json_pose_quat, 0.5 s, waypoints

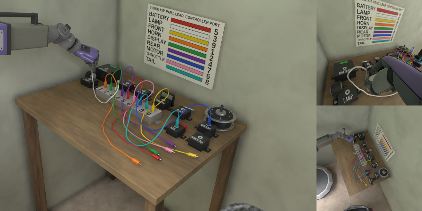R 773 295 139, 31 41 -86, 80 -60 0, 0, tips 15 42 121, 18 63 123, 7 33 70, -8 29 64, -17 31 56. Base. Camera 103 -859 663, 61 63 -48, 75 -66 9
{"arm": {"position": [0.773, 0.295, 0.139], "rotation": [0.118, -0.862, -0.431, -0.240], "gripper": 0.000, "thumb": [0.015, 0.042, 0.121], "index": [0.018, 0.063, 0.123], "middle": [0.007, 0.033, 0.070], "ring": [-0.008, 0.029, 0.064], "little": [-0.017, 0.031, 0.056]}, "base": [0.000, 0.000, 0.000]}

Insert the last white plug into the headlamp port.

{"arm": {"position": [0.790, 0.341, 0.077], "rotation": [0.120, -0.861, -0.431, -0.242], "thumb": [0.022, 0.069, 0.106], "index": [0.020, 0.034, 0.111], "middle": [0.007, 0.032, 0.070], "ring": [-0.008, 0.028, 0.063], "little": [-0.016, 0.031, 0.057]}}
